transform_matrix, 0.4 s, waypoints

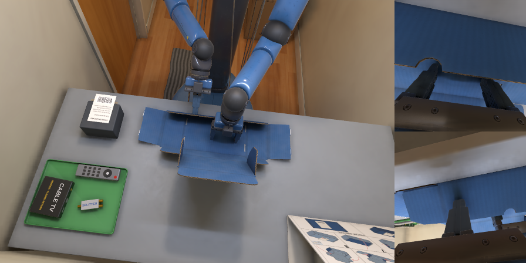R 454 -94 53, 71 -1 -70, 2 100 0, 0. L 533 27 16, 14 0 -99, 2 100 0, 80. Base. Camera 923 -73 896, -41 0 -91, -11 99 5
right matrix: -0.700 0.016 0.714 0.454 0.013 1.000 -0.010 -0.094 -0.714 0.002 -0.700 0.053; gripper: 0.000
left matrix: -0.990 0.021 0.139 0.533 0.021 1.000 -0.003 0.027 -0.139 0.000 -0.990 0.016; gripper: 0.080
base: 0.000 0.000 0.000

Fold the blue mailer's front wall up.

right matrix: -0.809 -0.017 0.588 0.395 0.047 0.994 0.094 -0.110 -0.586 0.104 -0.803 0.083
left matrix: -0.990 0.023 0.139 0.531 0.022 1.000 -0.005 0.027 -0.139 -0.002 -0.990 0.002
